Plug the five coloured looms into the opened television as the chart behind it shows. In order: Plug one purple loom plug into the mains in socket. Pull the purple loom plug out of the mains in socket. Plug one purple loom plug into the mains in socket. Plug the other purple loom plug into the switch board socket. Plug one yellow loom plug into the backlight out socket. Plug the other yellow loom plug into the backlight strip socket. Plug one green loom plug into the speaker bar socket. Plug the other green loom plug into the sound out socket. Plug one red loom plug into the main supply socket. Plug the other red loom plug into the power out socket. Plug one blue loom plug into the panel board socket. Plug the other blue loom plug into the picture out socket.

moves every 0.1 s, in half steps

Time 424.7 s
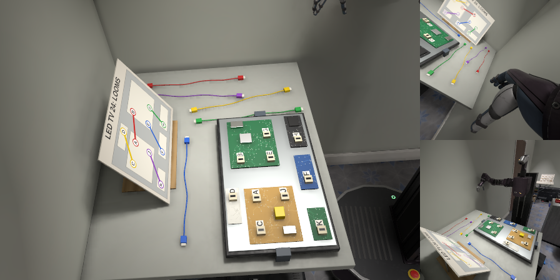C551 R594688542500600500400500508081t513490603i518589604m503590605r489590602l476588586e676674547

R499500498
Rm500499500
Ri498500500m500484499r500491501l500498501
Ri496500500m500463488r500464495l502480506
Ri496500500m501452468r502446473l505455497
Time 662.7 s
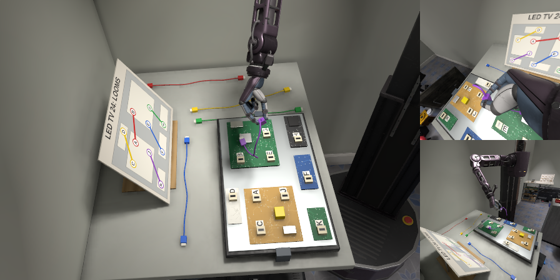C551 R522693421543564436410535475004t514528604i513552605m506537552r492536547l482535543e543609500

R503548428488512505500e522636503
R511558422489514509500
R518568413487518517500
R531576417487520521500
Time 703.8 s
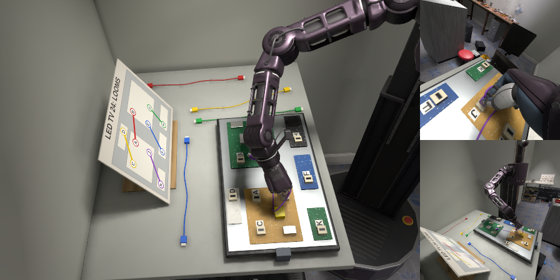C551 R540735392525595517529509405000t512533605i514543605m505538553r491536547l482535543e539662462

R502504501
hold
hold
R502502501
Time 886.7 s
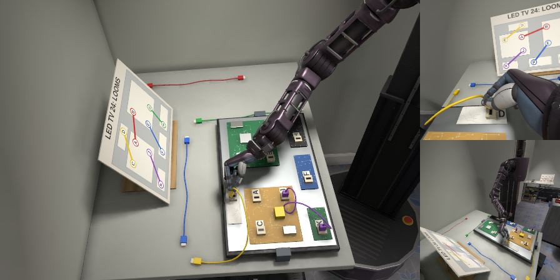C551 R500733394485564424402500520000t513532605i514544606m505538553r492536547l482535543e570685473

R498498499500460500500
R498498499502458501500
R498498499502458501500
R496498499502462501500
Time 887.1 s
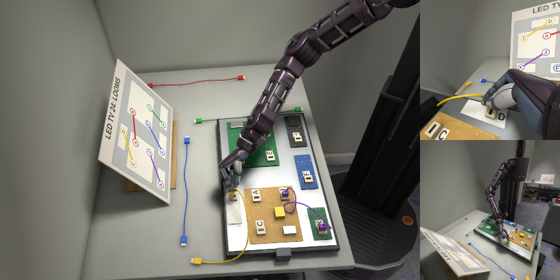C551 R500733394507564423400500491000t513532605i514544606m505538553r492536547l482535543e557675476

R496498499500468500500
R498498499500476500500
R500498500502484501500
R502498501502492501500
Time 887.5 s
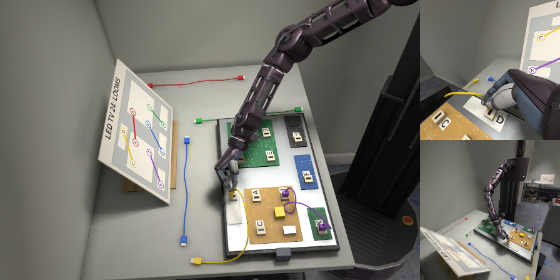C551 R500733394520564426404500473000t513532605i514544606m505538553r492536547l482535543e550668473

R504498499500496500500
hold
R502498499
hold
hold
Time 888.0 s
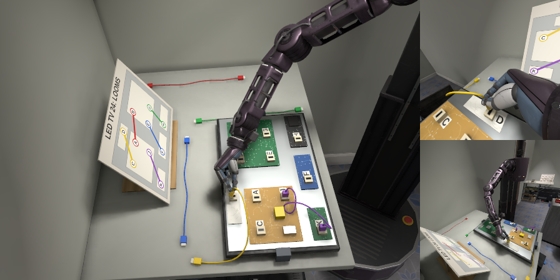C551 R500733394522564426404500472000t513532605i514544606m505538553r492536547l482535543e550667472

hold
R506502502
R507504504
R507506504
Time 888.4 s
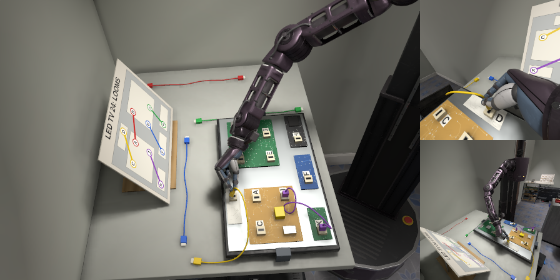C551 R500734394522564426404500472000t513532605i514544606m505538553r492536547l482535543e550668473

R506506502
R506506502
R504506501
R502506501
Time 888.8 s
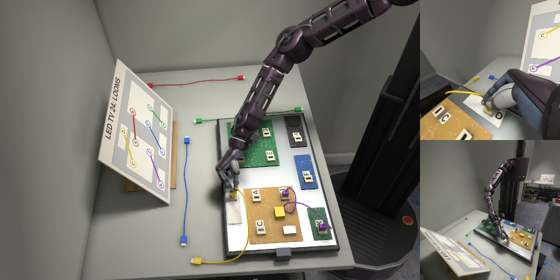C551 R501735395522564426404500472000t513532605i514544606m505538553r492536547l482535543e551669472

R502504499
R502504499
R502506501
hold
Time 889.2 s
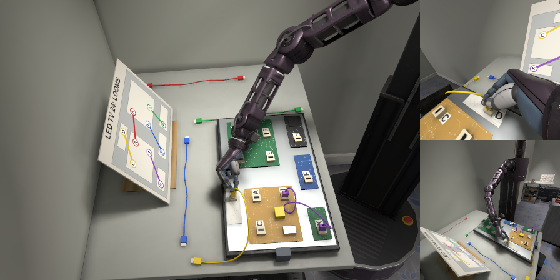C551 R501735395522564426404499472000t513532605i514544606m505538553r492536547l482535543e551669472

hold
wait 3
R502502499502504501500
R502498499502510501500
R504496499500516500500
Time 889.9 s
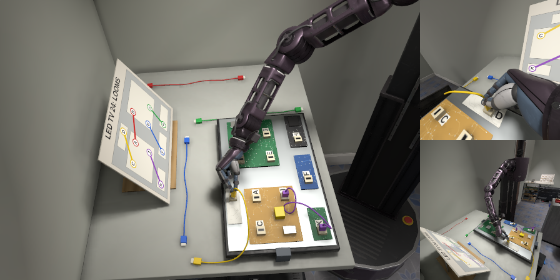C551 R501735395519564426403499475000t513532605i514544606m505538553r492536547l482535543e552670473

R504496499500520500500
R504496499500526500500
R504496499500528500500t500516494i502485494
R506498500500528500500t500514495i502487495
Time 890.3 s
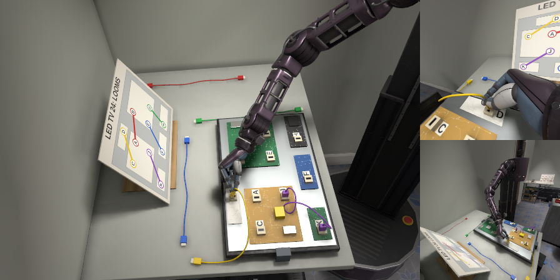C551 R501735395507564424400500491000t514532605i515544606m505538553r492536547l482535543e559676476

R504498501500524500500t500512496i501489496
R502500501500518500500
R502500501499514502500
hold
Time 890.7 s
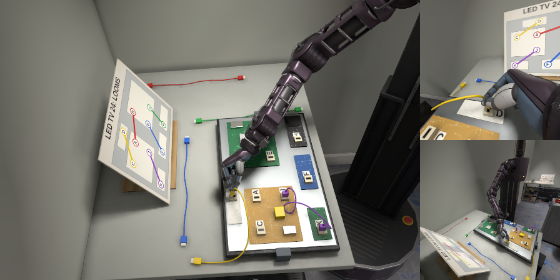C551 R501735395495564423400500506000t513531605i514543606m505538553r492536547l482535543e567683475

Rr500500501
hold
hold
hold
R501498498500494500500
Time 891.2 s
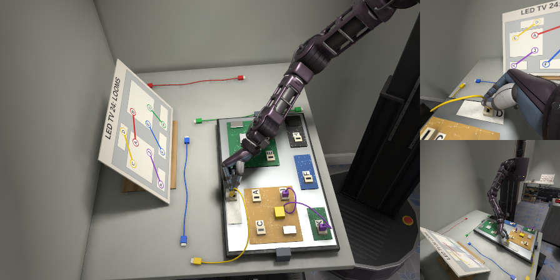C551 R501735395495564423400500506000t513531605i514543606m505538553r492536548l482535543e567683475

R501496498500486500500
R499496498500478500500
R499498498500472500500
R498498499500466500500t501513496i502489496
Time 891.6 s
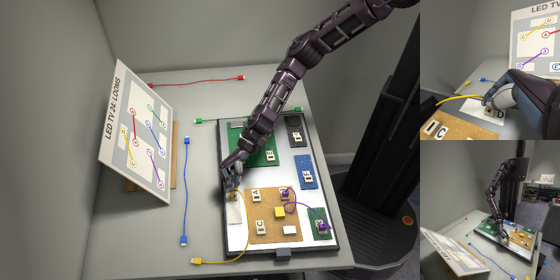C551 R501734394506564423400499492000t513531605i514543606m505538553r492536548l482535543e559677476

R498498499502466501500
R498498501502474501500t501515495i502487495r499500499
R498498501500482500500t501513496i502489496
Rt501512496i502490496
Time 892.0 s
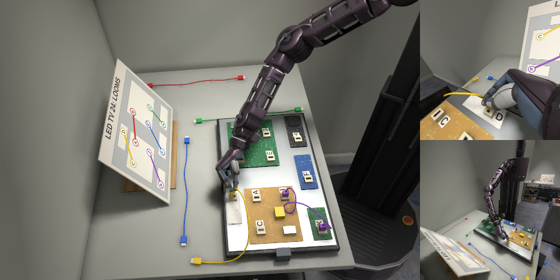C551 R500735395520564426404499473000t513531605i514544606m505538553r491536547l482535543e551668473

R502498499501496498500
R504498499
hold
hold
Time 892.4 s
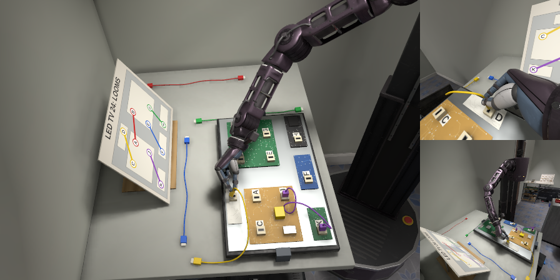C551 R500734395522564427404500472000t513532605i514545606m505538553r491536547l482535543e550667472

hold
R504500499
R507500498
R509502498
R506504500
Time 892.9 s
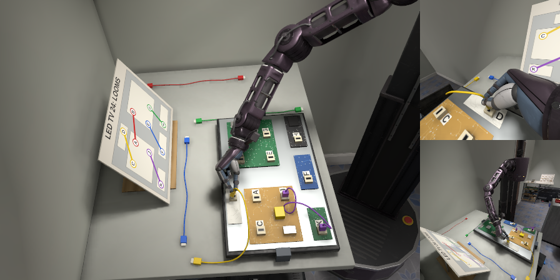C551 R501735394522564427404500472000t513532605i514545606m505538553r491536547l482535543e550668472

hold
R502502499
R502502501
R499504502
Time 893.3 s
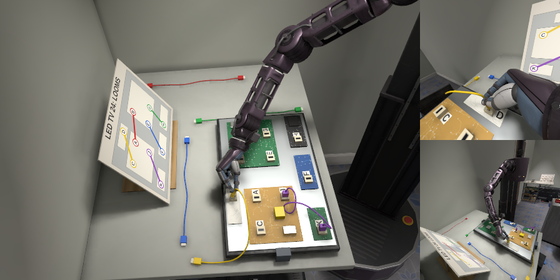C551 R501735394522564426404500472000t513532605i514545606m505538553r491536547l482535543e550668472

Rt500512496i501487496
R498504501t500514495i502485495
R499506502t501516494i503484494
R500508500t501518493i503483493
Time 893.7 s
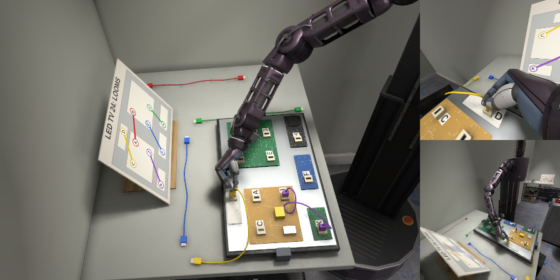C551 R500735395522564426404500472000t513531605i514543605m505538553r491536547l482535543e550668471

R502508501t501521492i503482492
Rt502522491i504480491
hold
hold
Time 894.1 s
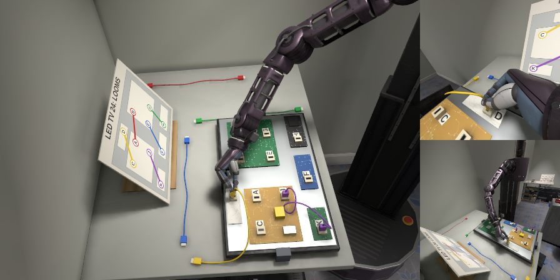C551 R500735395522564426404500472000t513531605i514543605m505538553r491536547l482535543e550668471

hold
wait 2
R502506501
R502502501
R502500501
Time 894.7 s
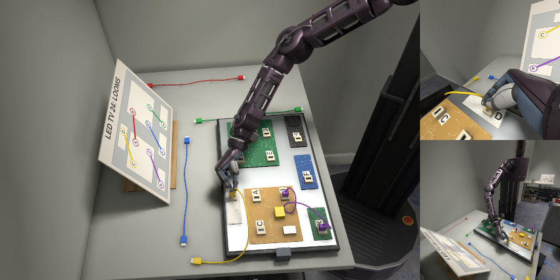C551 R500735395522564426404500472000t513531605i514543605m505538553r491536547l482535543e550668471

R502498501
hold
R502498501
hold
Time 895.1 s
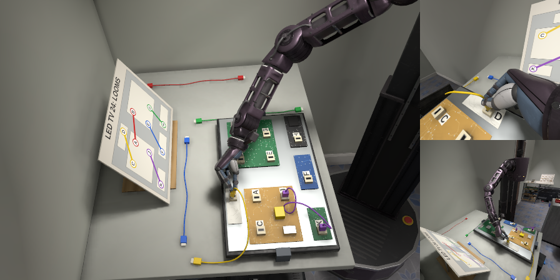C551 R500735395522564426404500472000t513531605i514543605m505538553r491536547l482535543e550668472

Rt501520492i503483492
R502498499t500514495i502488495
Rt500512496i502490496
hold
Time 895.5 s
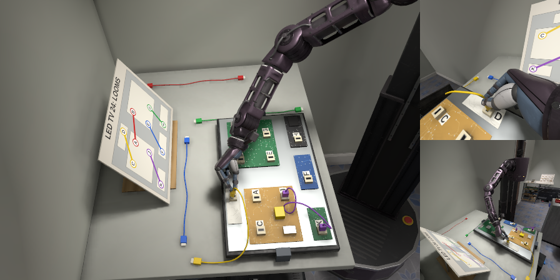C551 R500735395522564427404500472000t513532605i514544606m505538553r491536547l482535543e550668472

hold
R502502499
R502506499
R502506499
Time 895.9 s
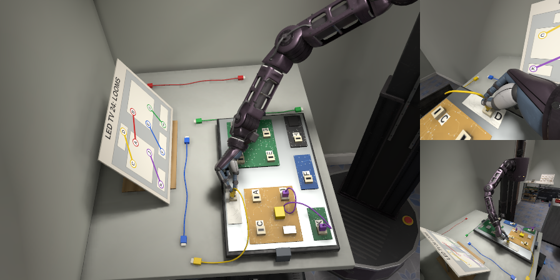C551 R500735395522564426404500472000t514532605i515544606m505538553r491536547l482535543e550668471

R502508499t500513496i501488496
R502508499500504500500t500515495i501486495
R503506497502510501500t500517494i502484494
R505508497502520501500t501519493i503483493
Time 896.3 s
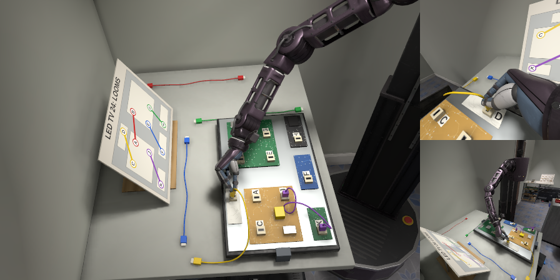C551 R500735395519564426403500475000t513531606i514543605m505538553r491536547l482535543e551669472

R507508498502528501500t501521492i503482492
R508508500500530500500t502523491i504480491
R506506502502530501500
R505506504502524501500
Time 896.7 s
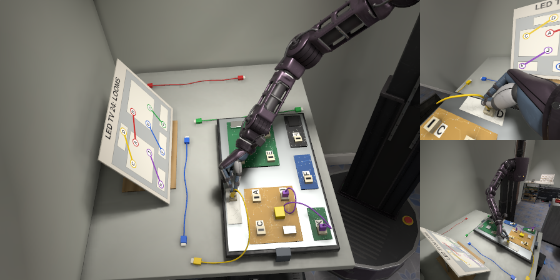C551 R501735394505564423400500494000t513531606i514543605m505538553r491536547l482535543e561678475

R507508504502518501500
R508506502500522500500e542532492
R508506500500528500500e554540481
R506506500502532501500
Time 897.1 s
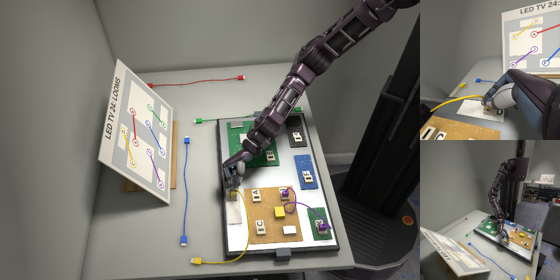C551 R501735395493563423400500509000t513532605i514543605m505538553r491536547l482535543e570685474

R506508500502530501500
R502508501502520501500
R500508500
hold
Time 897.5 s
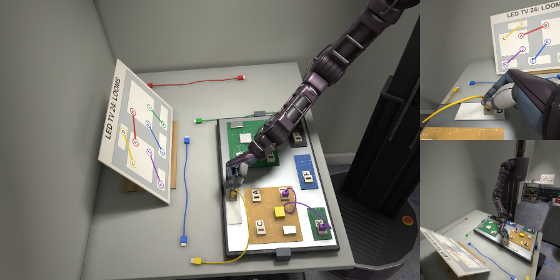C551 R502736395482564425403499523000t513532605i514543605m505538553r491536547l482535543e577690468

hold
hold
hold
hold
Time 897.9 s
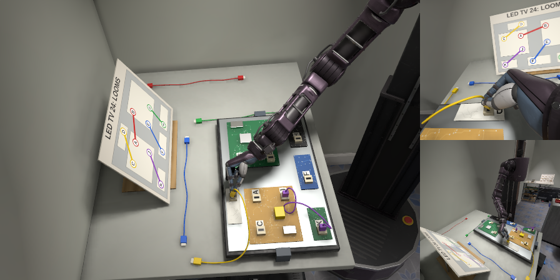C551 R501735395481564425403499523000t513532605i514543605m505538553r491536547l482535543e578690468

R501504498
R501500498
R502492499502500499500
R505482497506500500500
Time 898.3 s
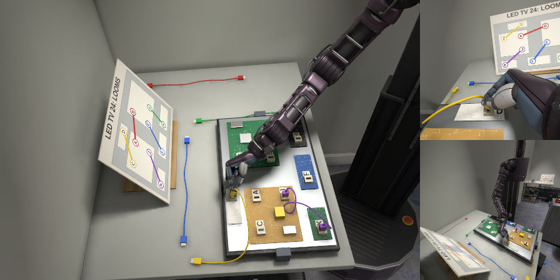C551 R501735395482564426403500524000t513532605i514543605m505538553r491536547l482535543e577690469

R512470495511500503500
R519462491519498506500t501517494i503485494
R524462489527498508500t501512496i502490496
R524462489533498510500t500513496i502489496
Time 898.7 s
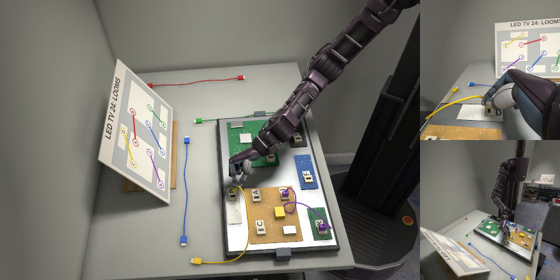C551 R504729394480573434403493522000t513532605i514544606m505538553r491536547l482535543e577690471

R520468496536498511500t501512496i502489496
R511474505536498511500
R501482517537494509500
R492488525537488509500e468480517
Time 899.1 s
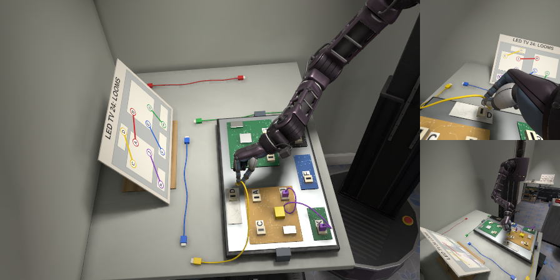C551 R506724396475585455403481517000t513532605i514544606m505538553r491536547l482535543e575689470

R490494526534482506500e463474526
R492498527532480505500e464474529
R497498522532476504500
R506498516533474502500
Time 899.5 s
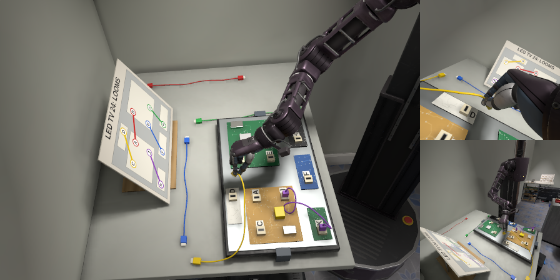C551 R505723402476593473403475498000t513532605i514544606m505538553r491536547l482535543e568684476

R509496511531474501500
R512496508531474501500
R515498507531476501500
R518500503531476501500
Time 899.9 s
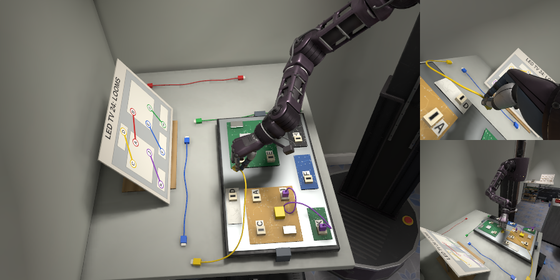C551 R507723404479597490406477475000t513532605i514544606m505538553r491536547l482535543e562679478

R518502503533474502500
R520504502533474502500
R520506502531474501500
R520512502531474501500
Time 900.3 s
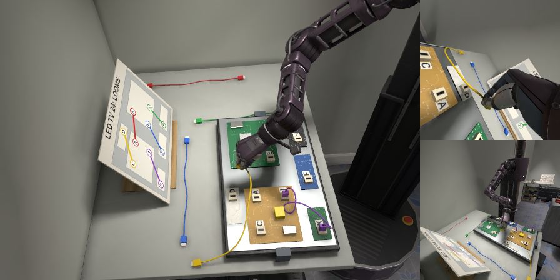C551 R510724406478597509413484453000t513532605i514544606m505538553r491536547l482535543e559676478

R518518501532474504500
R518526503532476504500
R515536505532480505500
R511546503531482509500
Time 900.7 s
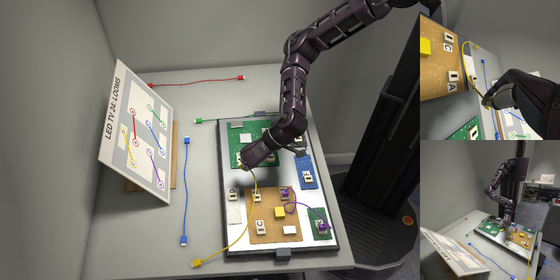C551 R513729407472592526423494437000t513532605i514544606m505538553r491536547l482535543e558675476

R509554505526486510500
R505556504520490508500
R505550504513496504500
R504538501508498502500
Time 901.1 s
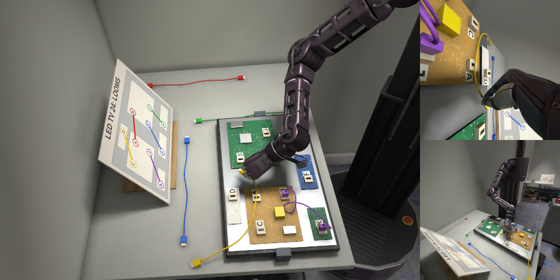C551 R514740409464585538428501431000t513532605i514544606m505538553r491536547l482535543e561679471

R502524501
R502514501
hold
hold
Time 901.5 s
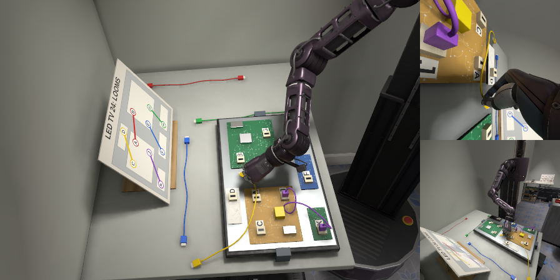C551 R514744409464585539428501430000t513532605i514544606m505538553r491536547l482535543e562680469

hold
hold
hold
hold
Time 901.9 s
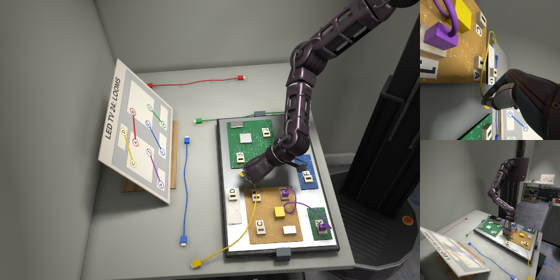C551 R514744409464585539428501430000t513532605i514544606m505538553r491536547l482535543e562680469

hold
hold
hold
hold
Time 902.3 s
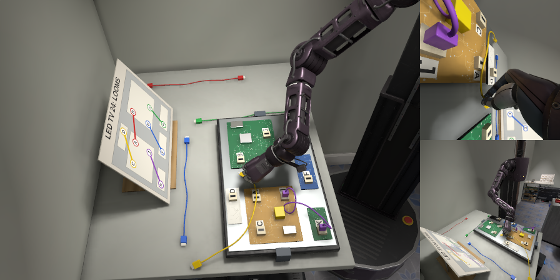C551 R514744409464585539428501430000t513532605i514544606m505538553r491536547l482535543e562680469

hold
hold
hold
hold
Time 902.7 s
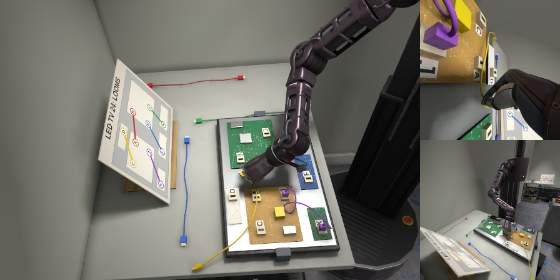C551 R514744409464585539428501430000t513532605i514544606m505538553r491536547l482535543e562680469

hold
R504506501493500496500
R503510505488500492500
R503510505486500492500
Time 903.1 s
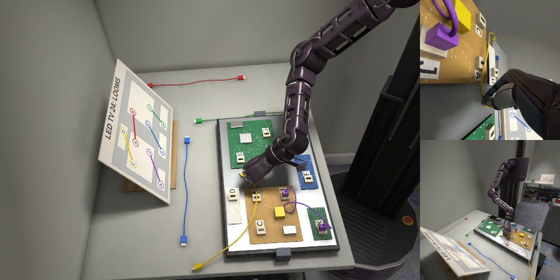C551 R514745409466587535428500430000t513532605i514544606m505538553r491536547l482535543e562680471

R501506502488500492500
R501504498493500494500
hold
R499502496
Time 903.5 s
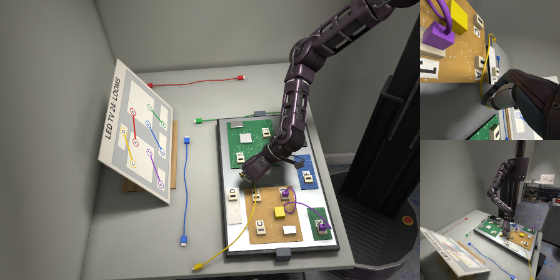C551 R514746409470591530428500430000t513532605i514544606m505538553r491536547l482535543e562680472

R495502494
R495502494e494494492
R496502493
R496502493
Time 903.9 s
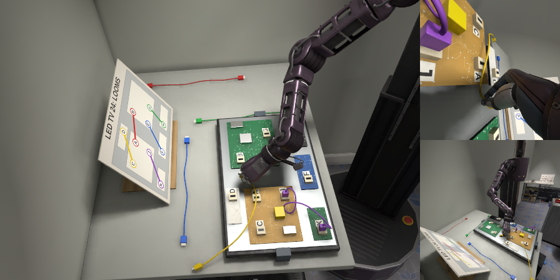C551 R513746408470590530428500430000t513532605i514544606m505538553r491536547l482535543e561679471

R496502493
R494502492
R496504493
R497504495
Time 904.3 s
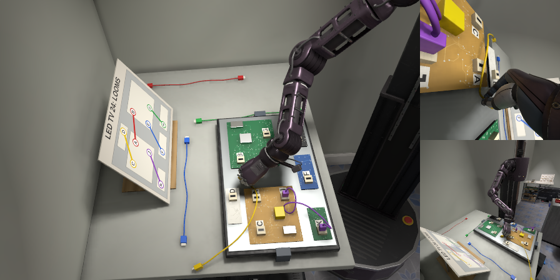C551 R512747407470590530428500430000t513532605i514544606m505538553r491536547l482535543e561679469

Rt501513496i502488496
R499502498t501515495i503486495
Rt501517494i503484494
Rt500519493i501483493
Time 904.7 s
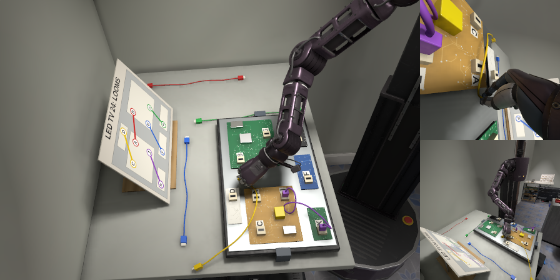C551 R511746406470590530428499430000t517531606i520542606m505538553r491536547l482535543e561679468

Rt498521492i497483492
Rt501524491i502480490
hold
hold
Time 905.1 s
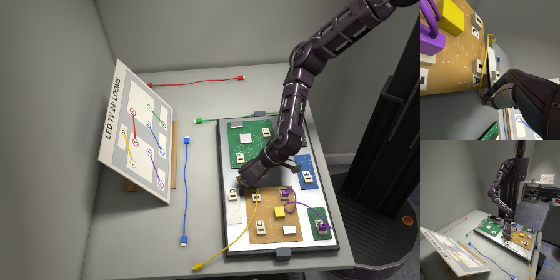C551 R512747406470590530428500430000t513533606i515544606m505538553r491536547l482535543e561679468

hold
hold
R500500500
R501496502
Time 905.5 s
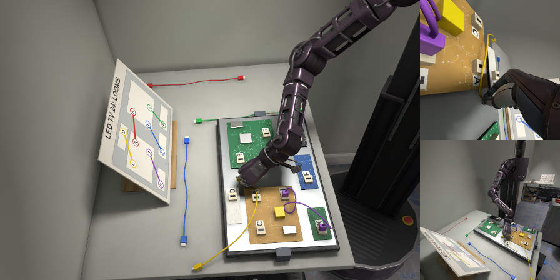C551 R512747406470591530428500430000t513533606i515544606m505538553r491536547l482535543e561679468

R503496505500496500500
R505498506500492500500t502519492i503480491
R507500506500490500500t501514495i502485494
R508500509500490500500t501512496i502487495
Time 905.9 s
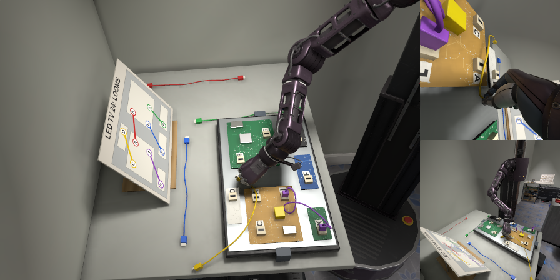C551 R512747407469591529431500427000t512533605i514544606m505538553r491536547l482535543e560678471

R508502509501490502500t501512496
R508502509505490506500
R510504509507490506500i500487495
R510506509508492507500t499514495i499485494
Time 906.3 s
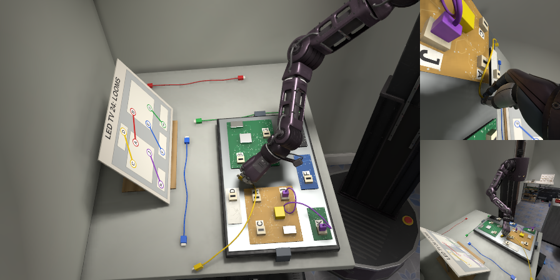C551 R513747409464589529437500422000t514533606i517545606m505538553r491536547l482535543e560678473

R508506509508494509500t500516494i500484493
R508506507506498508500t500518493i500482492
R508508507507500506500t498520492i498482491
R503506503507500506500t500522491i501479490
